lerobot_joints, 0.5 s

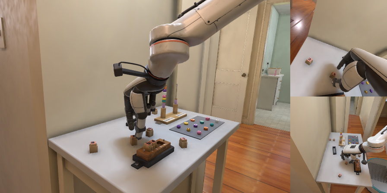R joints -48 25 102 -67 53 83, 570 383 52, 5 -2 -100, 97 -24 6, 23, tips 21 36 177, 22 98 178, 9 62 105, -14 57 93, -31 55 85. Torso joints 473. Camera 106 703 277, 78 -60 -21, -60 -80 3
{"j1.pos": -47.8, "j2.pos": 24.7, "j3.pos": 101.7, "j4.pos": -66.9, "j5.pos": 53.4, "j6.pos": 83.1, "grip.pos": 17, "thumb_x.pos": 21.3, "thumb_y.pos": 35.9, "thumb_z.pos": 176.6, "index_x.pos": 21.8, "index_y.pos": 97.7, "index_z.pos": 178.1, "middle_x.pos": 9.0, "middle_y.pos": 61.6, "middle_z.pos": 104.8, "ring_x.pos": -14.5, "ring_y.pos": 57.3, "ring_z.pos": 93.3, "little_x.pos": -30.6, "little_y.pos": 55.4, "little_z.pos": 84.7, "t1.pos": 472.6}

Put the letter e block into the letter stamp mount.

{"j1.pos": -48.1, "j2.pos": 27.6, "j3.pos": 100.8, "j4.pos": -67.4, "j5.pos": 54.3, "j6.pos": 86.3, "grip.pos": 9, "thumb_x.pos": 21.4, "thumb_y.pos": 43.6, "thumb_z.pos": 176.6, "index_x.pos": 22.0, "index_y.pos": 89.4, "index_z.pos": 178.2, "middle_x.pos": 8.8, "middle_y.pos": 61.9, "middle_z.pos": 105.2, "ring_x.pos": -14.4, "ring_y.pos": 57.4, "ring_z.pos": 93.2, "little_x.pos": -30.1, "little_y.pos": 55.5, "little_z.pos": 84.7, "t1.pos": 472.7}
